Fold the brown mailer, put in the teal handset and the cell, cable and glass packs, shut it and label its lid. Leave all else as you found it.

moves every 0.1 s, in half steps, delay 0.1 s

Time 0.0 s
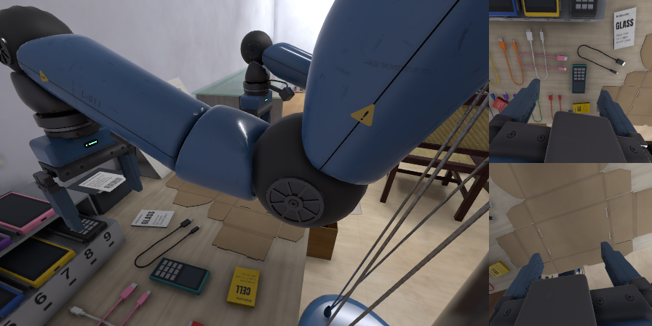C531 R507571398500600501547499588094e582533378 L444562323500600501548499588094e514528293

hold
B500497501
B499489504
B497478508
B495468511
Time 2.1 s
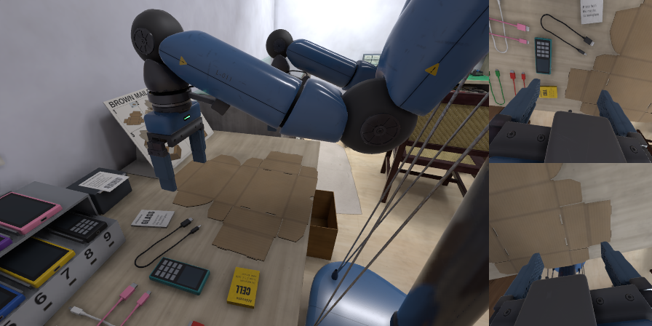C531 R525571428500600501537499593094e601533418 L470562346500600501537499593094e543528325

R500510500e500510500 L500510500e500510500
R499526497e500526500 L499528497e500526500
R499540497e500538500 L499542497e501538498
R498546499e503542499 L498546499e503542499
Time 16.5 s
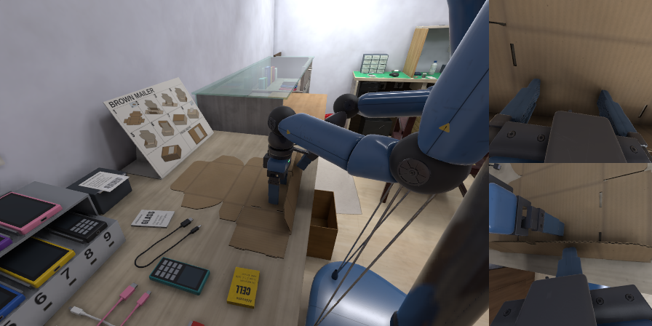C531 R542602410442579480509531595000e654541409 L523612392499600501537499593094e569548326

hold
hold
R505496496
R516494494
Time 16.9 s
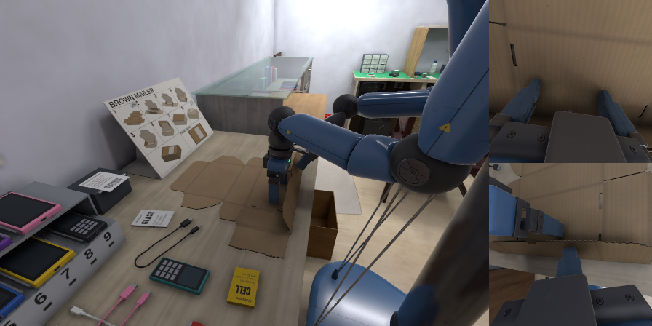C531 R543601410442579480510531595000e654540409 L523612392499600501537499593094e569548326

R523496491
R528500490
R528504490
R524506492
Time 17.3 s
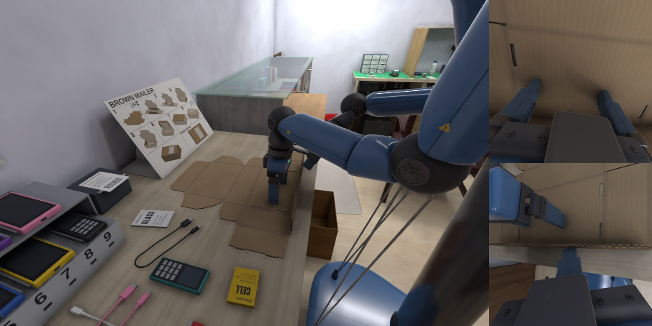C531 R548601408442579480509531595000e659538409 L523612392499600501537499593094e569548326

R516506494
R507506497
R503504499
hold
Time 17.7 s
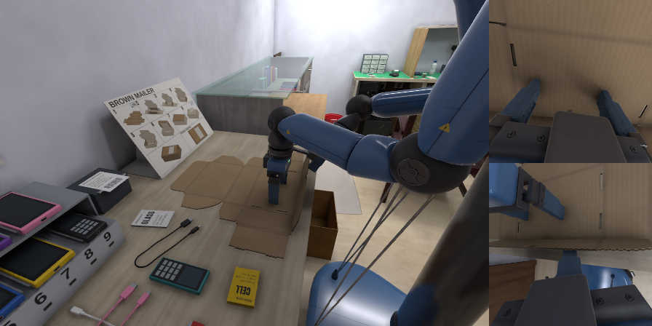C531 R551602407442579480509531595000e662536410 L523612392499600501537499593094e569548326

hold
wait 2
R498500499
hold
R498500499
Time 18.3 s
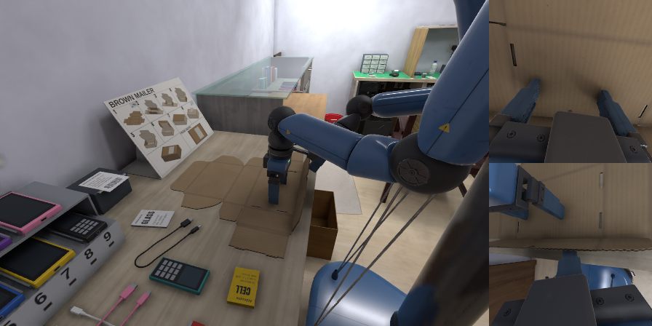C531 R551602407442579480509531595000e662536410 L523612392499600501537499593094e569548326

hold
R498500499
hold
R501500498
R509506497
R518514495
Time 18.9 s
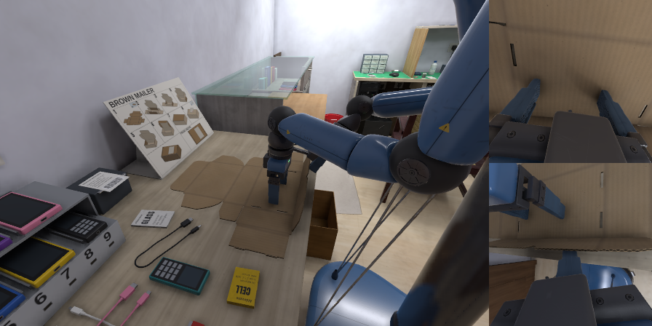C531 R552602406442579480509531595000e663536410 L523612392499600501537499593094e569548326

R522518493
R520520494
R513512499
hold
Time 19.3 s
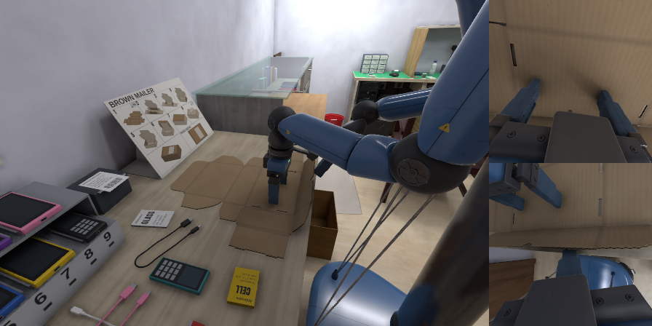C531 R556606405442579480509531595000e666535411 L523612392499600501537499593094e569548326

R498500499
hold
hold
R500500500 L502504494
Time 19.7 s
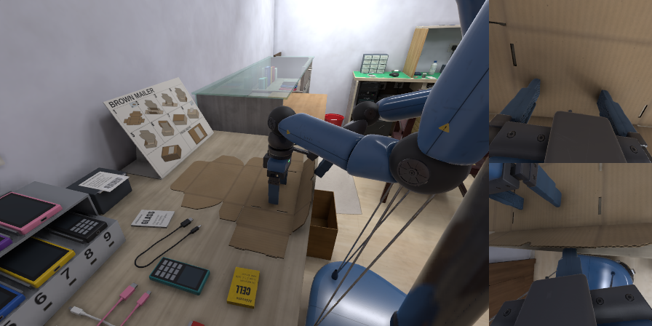C531 R556606405442579480509531595000e666534411 L523612392499600501537499593094e569548326

L496494495498498499500
L477488502500490500500
L459486511502484501500
L450496515500488500500
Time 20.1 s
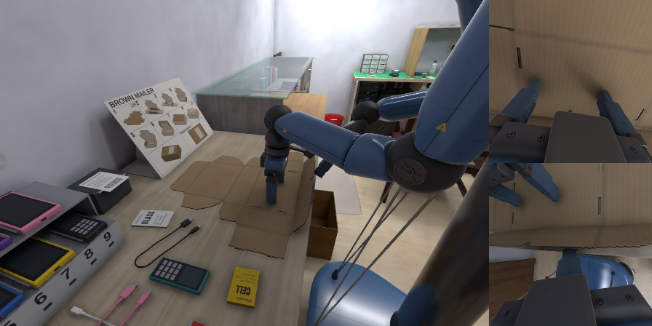C531 R556606405442579480509531595000e666534411 L520610392499600501532499595094e568548327

L451506513
L470512509
L491514503
R496494499 L502512501
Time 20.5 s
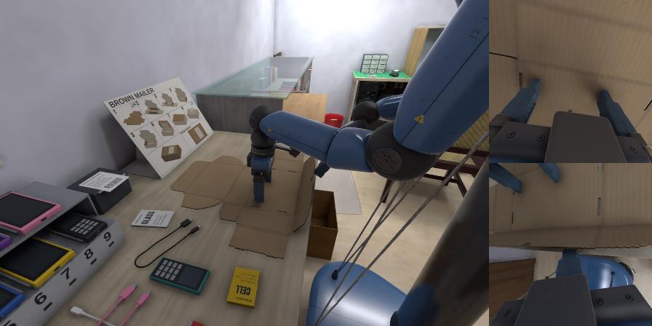C531 R556606405442579480509531595000e666534411 L512612395500600500529500596094e562546333

R489488505 L504514498
R484492521503502502500 L506516499
R484496532507502504500
R481490526505502496500
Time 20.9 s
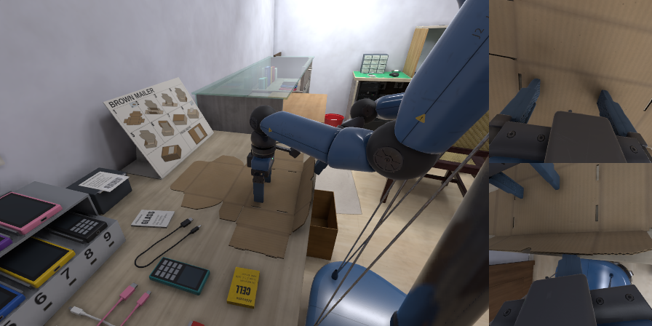C531 R553604409440578483510528595000e664535408 L512612395499600501529499596094e562546333

R478484515500502486500
R472482510498504482500
R466484511500504481500
R461490512500502481500
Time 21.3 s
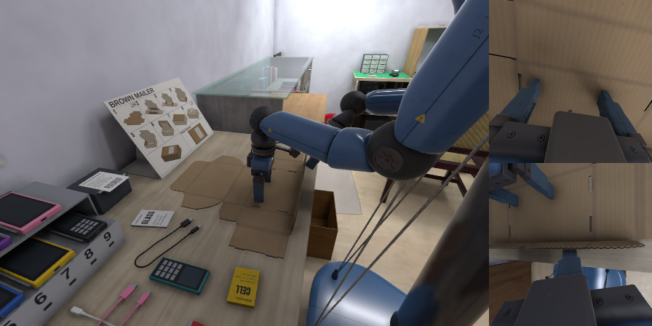C531 R549602411449584484515527595000e658538408 L512612395499600501529499596094e562546333

R458496513500502481500
R460502514501502484500
R462508513502502487500 L505516496
R466514511502502487500
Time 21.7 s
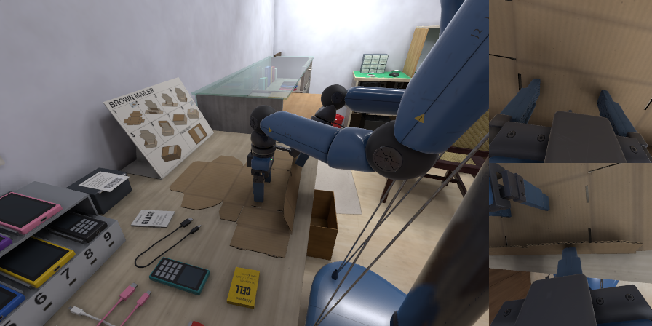C531 R542602414461591485520525595000e645544411 L512612395499600501529499596094e562546333

R469520511500502486500
R473522508499502487500
R477524509500502488500
R478528507500502488500
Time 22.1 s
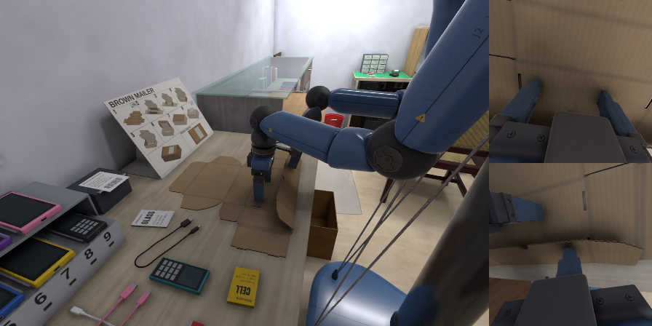C531 R537605416471595485524523595000e632547413 L512612395498600501529499596094e562545333

R480534506502502489500 L505516496499502497500
R482536505504500491500
R485538505503500492500
R485538505502502494500
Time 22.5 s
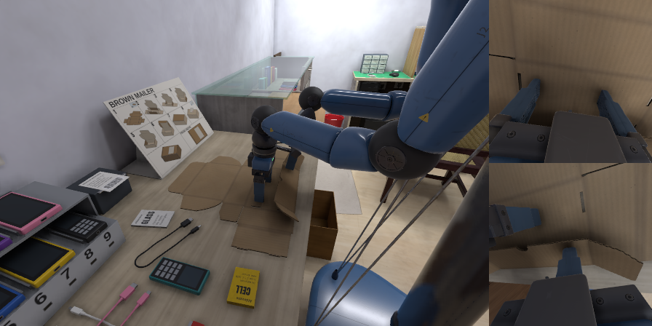C531 R535606416476596486525520595000e628548414 L512612395498600501530499596094e562545333

hold
R488532504501500496500
hold
hold
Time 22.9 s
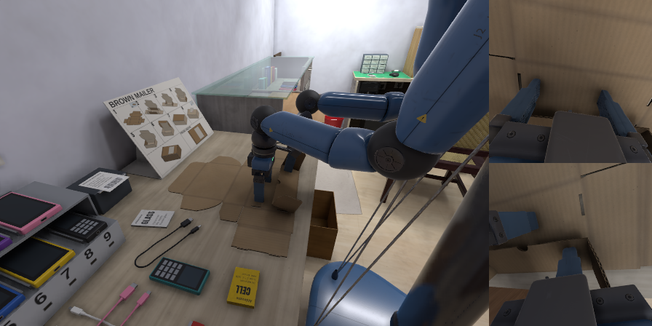C531 R534608416477596487526519595000e626548414 L512612395499600501530499596094e562546333

L502516497
hold
hold
R492502502498494503500
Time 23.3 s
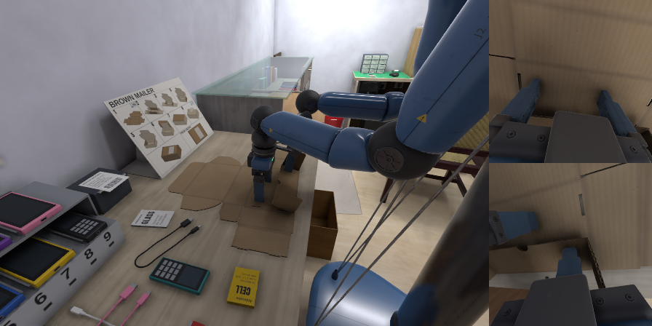C531 R534608416477596487526519595000e626548414 L512612395499600501530499596094e562546333

R492488502497490512500
R498476499499492516500
R513472494501496517500
R525474490500498519500
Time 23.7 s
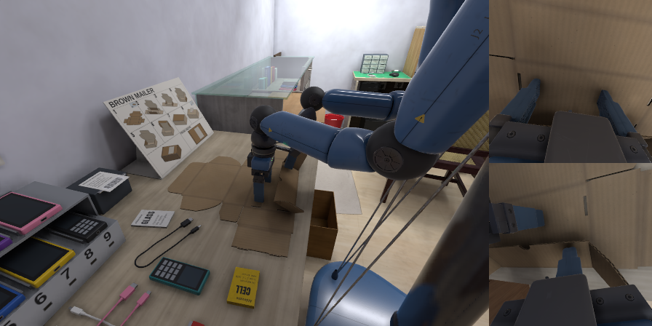C531 R535604416470594484519522596000e630548413 L512612395499600501529499596094e562546333

R535480487498498521500
R538490489498498521500
R537498491498498518500
R533504490497498515500
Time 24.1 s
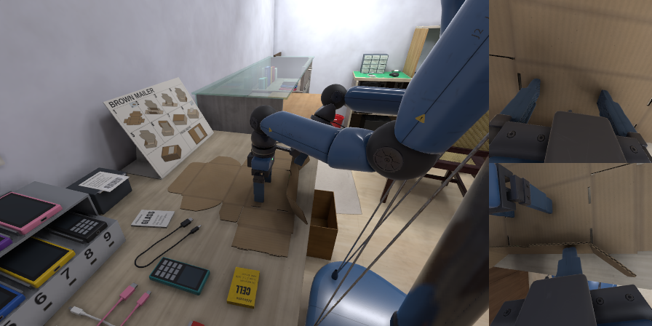C531 R544600414454587483513526596000e648543409 L512612395499600501529499596094e562546333

R528508490498498513500
R525512490500498512500
R523512494501498510500
R517512497
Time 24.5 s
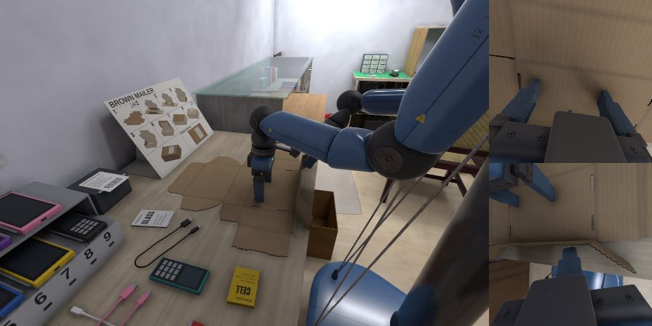C531 R550602412447583482509527596000e658539406 L512612395499600501529499596094e562546333

R511510498499500502500
hold
hold
hold
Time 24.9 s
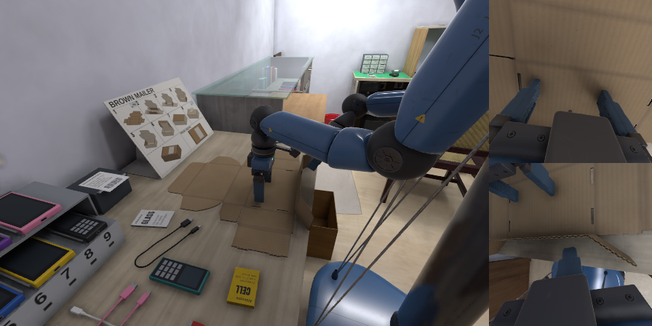C531 R552603411446582481509527596000e659538406 L512612395499600501529499596094e562546333

hold
hold
R499502502
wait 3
R499466502501500498540
R498434506501500496540
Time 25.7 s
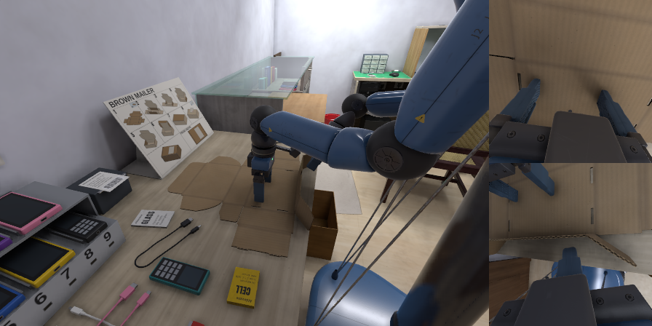C531 R552604411446582481509527596000e659538406 L512612395499600501529499596094e562546333

R488438521503502488540
R475454538505502482540
R461470551505502474540
R453486557505504470532
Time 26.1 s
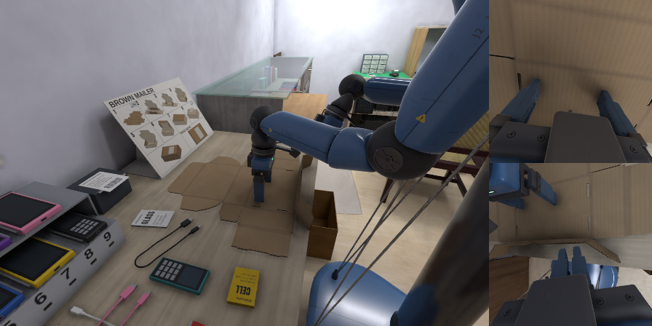C531 R550591416453587484512524596018e654540405 L512612395499600501529499596094e562546333

R444502556508504469500
R438514555508504469500
R436518549508504469500
R436520546507504471500
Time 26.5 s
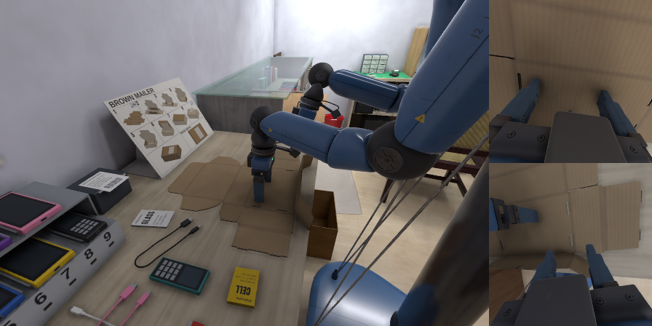C531 R537591429476596490520515597050e623548414 L512612395499600501529499596094e562546333

R435526544506504473500
R436530542508504474500
R434534538506502480500
R431538531502500489500
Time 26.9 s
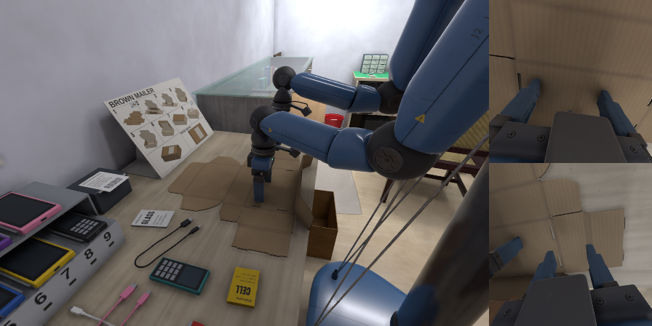C531 R523597439496600495525506597050e599547421 L512612395499600501529499596094e562546333

R432542527502500497500
R437544523
R457534515
R480522506
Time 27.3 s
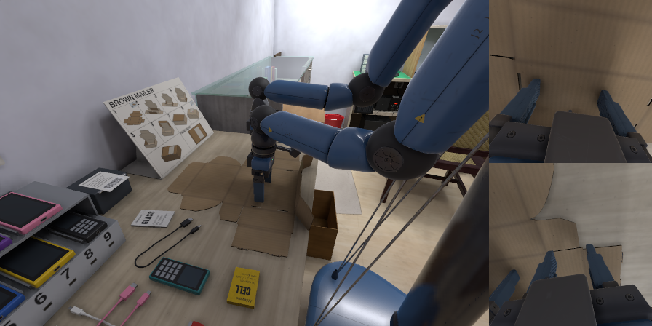C531 R510605444500600496525504597050e587543424 L512612395499600501529499596094e562546333

R493512500
hold
R499502502
hold
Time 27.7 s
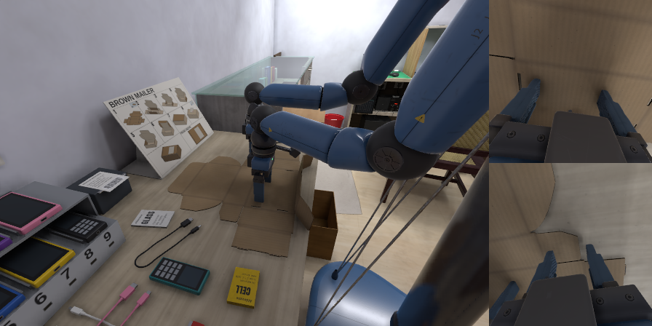C531 R507608445499600496525504597050e584542425 L512612395499600501529499596094e562546333

hold
hold
R498512496
R494522494
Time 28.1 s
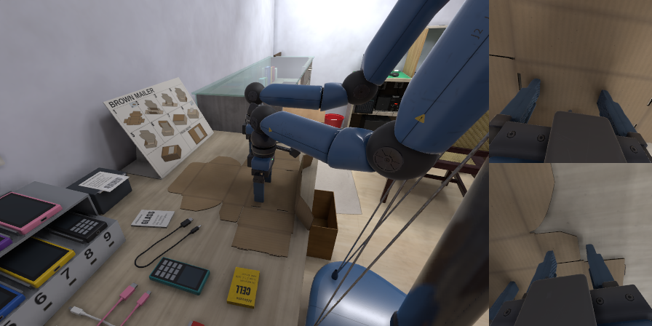C531 R507609445499600496525504597050e584542425 L512612395499600501529499596094e562546333

R493522493
R493516496
R493508496
R494504494
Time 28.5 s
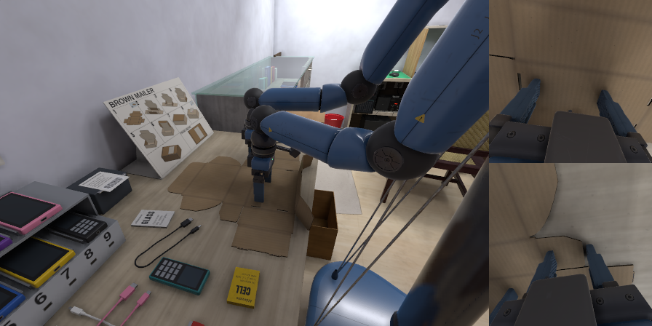C531 R506613444499600496525504597050e583542425 L512612395499600501529499596094e562546333

R494504491
R493504488
R494504491
R496502492
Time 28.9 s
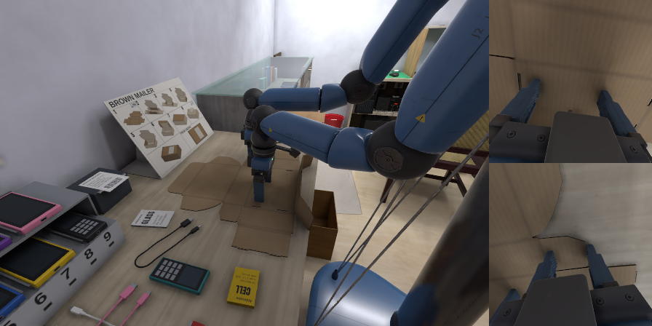C531 R506613443499600497525503597050e583541425 L512612395499600501529499596094e562546333

R496498492496498499500
R495492489493498500500
R494484491485500505500
R494480491474500507500
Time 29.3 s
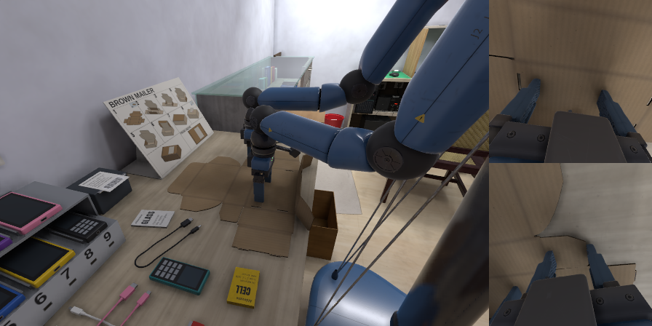C531 R505611442498600492525508597051e583541425 L512612395500600501529499596093e562546333

R497480493468500508500
R498478492464500507500
R497476491461500508500
R497478491466500508500
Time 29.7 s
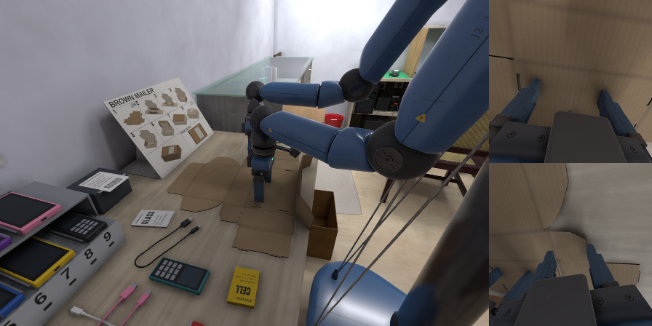C531 R505606441493595471523530592050e583541429 L512612395499600501529499596093e562546333

R498486499480500506500
hold
hold
hold
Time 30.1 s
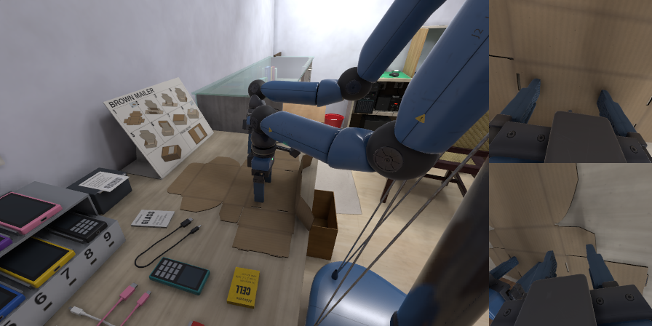C531 R505604440489591459522542588050e583541431 L512612395499600501529499596093e562546333

R524476497510500499460
R553456492520500499460
R568458485526502498460
R570468481526502498460
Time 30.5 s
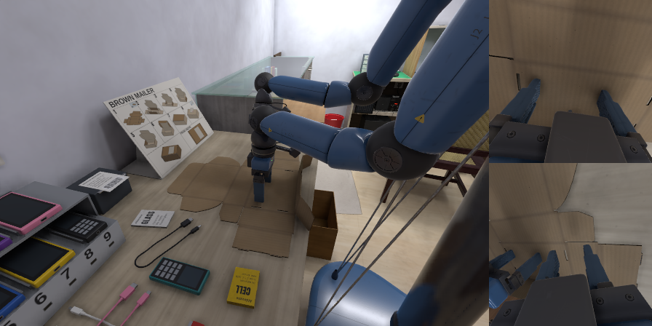C531 R513597439490594468523533592034e590544428 L512612395499600501529499596093e562546333

R574478479526500498500
R578482480526500498500
R580482481526500498500
R580482481526500498500
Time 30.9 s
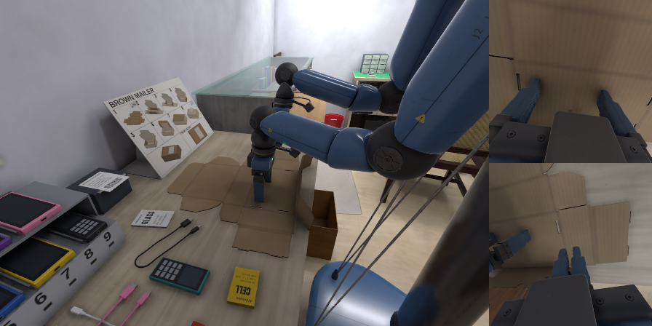C531 R530592434490599488523514596004e608548419 L512612395499600501529499596093e562546333

R578490477521500497500
R575500473516502498500
R574512467508502498500
R571524465504500498500
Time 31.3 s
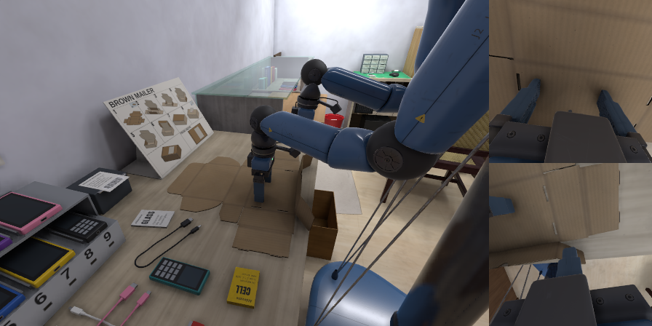C531 R550591427491600503524499597000e632547413 L512612395499600501529499596093e562546333

R555538471
R539550480
R524566489
R509574501
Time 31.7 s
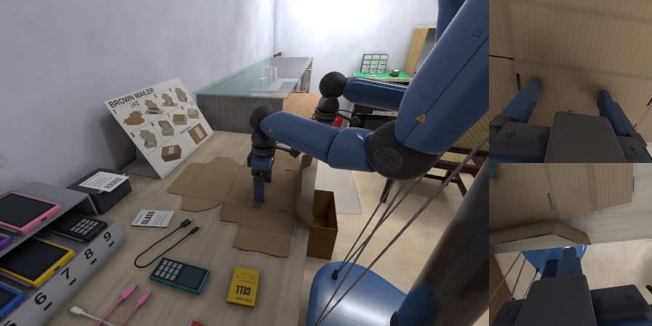C531 R560602422492600504524498597000e644545413 L512612395499600501529499596093e562546333

R490546522
R476512539
R468496541
R464492536
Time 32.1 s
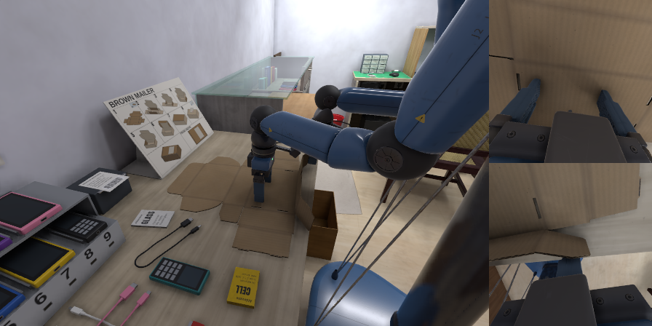C531 R557608428492600503524499597000e641545411 L512612395499600501529499596093e562546333

R462494528494500501500
R463494519489498502500
R459494511483498503500
R453494502480498506500
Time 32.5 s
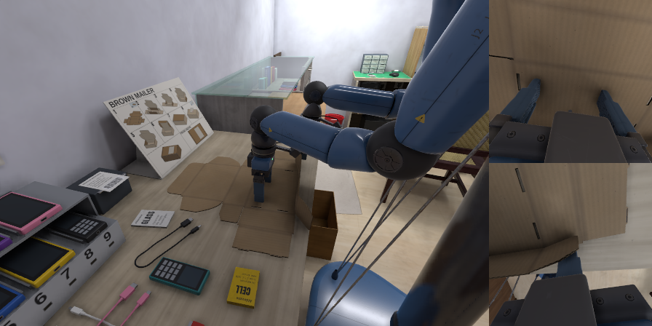C531 R549606433491600497523505597000e631547411 L512612395499600501529499596093e562546333

R449494493480498506500
R450494481478498505500
R455496470481498504500
R464500464482500505500
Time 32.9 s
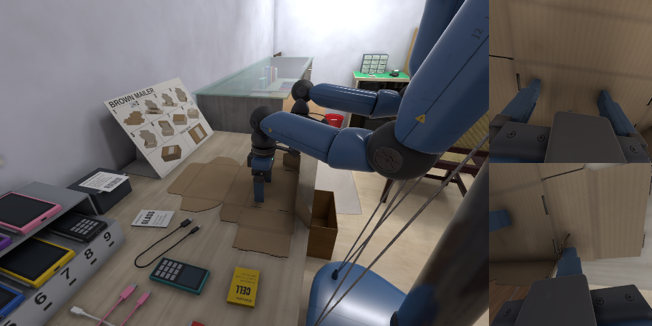C531 R537605430487597479521523595000e620549414 L512612395499600501529499596093e562546333

R474500464483500503500
R485500468486498500500
R490500467488498497500
R493500467492500494500
